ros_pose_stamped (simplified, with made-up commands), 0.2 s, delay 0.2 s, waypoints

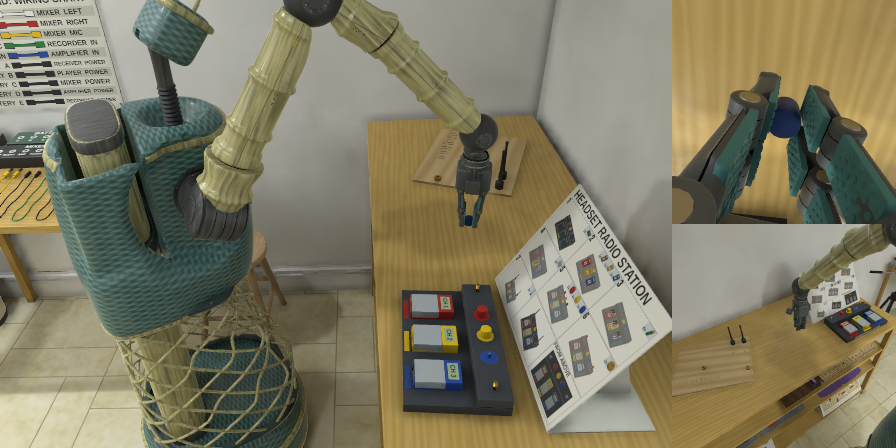R 656 -401 98, 0 1 -100, 77 -63 -1, 18. Base. Camera -113 -1327 901, 33 75 -57, 90 -43 -5
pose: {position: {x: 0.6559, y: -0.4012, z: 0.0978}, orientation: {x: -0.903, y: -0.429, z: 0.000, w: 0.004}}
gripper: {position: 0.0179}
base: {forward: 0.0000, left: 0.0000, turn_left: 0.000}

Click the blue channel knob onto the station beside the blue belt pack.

pose: {position: {x: 0.6242, y: -0.4555, z: 0.1015}, orientation: {x: -0.911, y: -0.413, z: 0.001, w: 0.000}}
gripper: {position: 0.0093}
base: {forward: 0.0001, left: 0.0000, turn_left: -0.001}
